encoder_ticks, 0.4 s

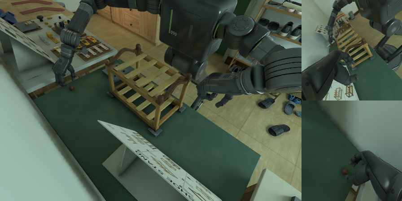R joints 88 62 -105 92 71 -35 26, 549 -334 57, 0 0 -100, 96 26 0, 35, tips 15 22 124, 24 72 125, 7 72 125, -10 40 66, -22 38 59. L joints 59 77 -33 113 126 -95 -48, 319 306 273, -9 0 -100, 2 100 0, 36, tips 15 -21 124, 24 -72 126, 7 -72 125, -10 -40 66, -21 -39 60. Torso joints 261. Base. Camera 712 376 635, -51 -42 -75, -69 72 7
3054,2757,850,3096,2851,1648,2339,35,15,22,124,24,72,125,7,72,125,-10,40,66,-22,38,59,2718,2928,1673,3331,3476,966,1497,36,15,-21,124,24,-72,126,7,-72,125,-10,-40,66,-21,-39,60,261,0,0,2048

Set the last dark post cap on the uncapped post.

3014,2739,848,3070,2823,1684,2356,35,15,22,124,24,71,125,6,71,125,-10,40,66,-21,38,59,2718,2928,1673,3331,3476,966,1497,35,15,-22,124,24,-72,126,7,-72,125,-10,-40,66,-21,-39,59,261,0,0,2048
